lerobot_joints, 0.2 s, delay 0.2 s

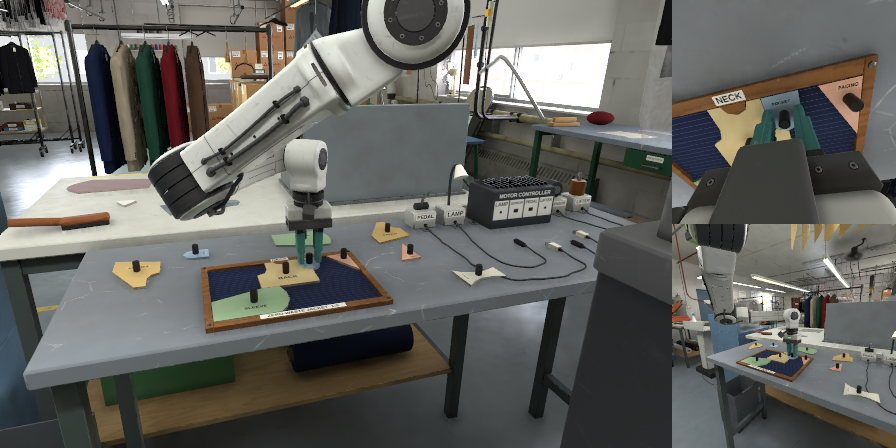R joints -62 56 98 101 -55 -90 -36, 727 8 888, -1 0 -100, -10 -99 0, 27. Torso joints 547. Base. Camera -170 281 1295, 88 -33 -33, -35 -94 1
{"j1.pos": -62.3, "j2.pos": 55.9, "j3.pos": 98.2, "j4.pos": 101.3, "j5.pos": -55.2, "j6.pos": -89.9, "j7.pos": -35.8, "grip.pos": 29, "t1.pos": 547.0, "forward.pos": 0.0, "left.pos": 0.0, "turn_left.pos": 0.0}

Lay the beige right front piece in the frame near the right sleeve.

{"j1.pos": -61.4, "j2.pos": 57.5, "j3.pos": 95.5, "j4.pos": 103.8, "j5.pos": -57.4, "j6.pos": -93.1, "j7.pos": -37.4, "grip.pos": 41, "t1.pos": 547.0, "forward.pos": 0.1, "left.pos": 0.1, "turn_left.pos": 0.0}
